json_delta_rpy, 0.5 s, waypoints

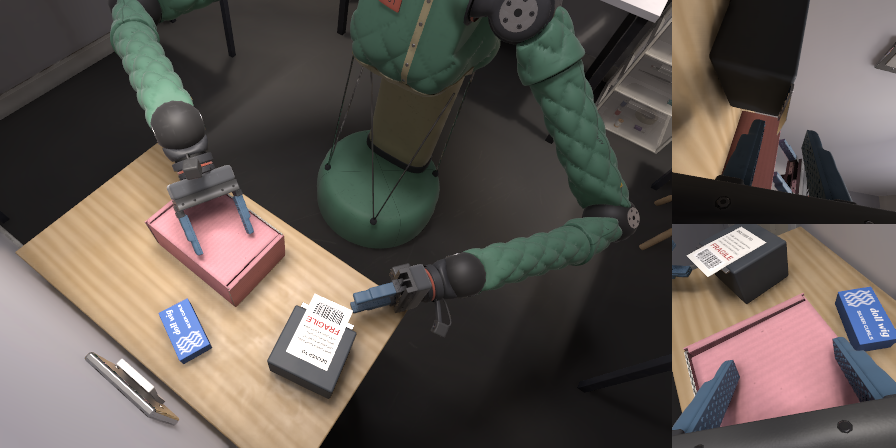R 844 34 107, 36 70 -62, 92 -38 10, 88. L 787 301 76, 78 -62 0, 0 0 100, 36. Base. Camera 1054 368 788, -45 -23 -86, -57 82 8

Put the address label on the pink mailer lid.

{"right": {"position": {"x": 0.5, "y": -0.1, "z": -1.5}, "rotation": {"roll": -0.2, "pitch": -0.2, "yaw": 0.0}}, "left": {"position": {"x": 25.5, "y": -20.5, "z": 0.0}, "rotation": {"roll": 0.3, "pitch": -0.1, "yaw": 0.5}}}
